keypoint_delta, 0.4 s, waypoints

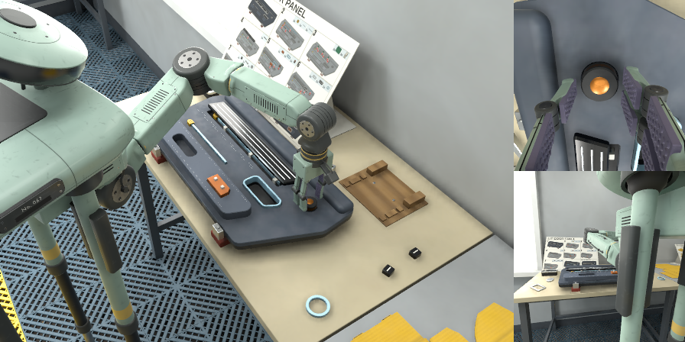R 138 996 948, 1 100 0, -84 1 -54, 47. Base. Camera 1903, 0 69 72, 100 0 0

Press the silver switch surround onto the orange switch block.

R485465515513500507483499492 B500500500
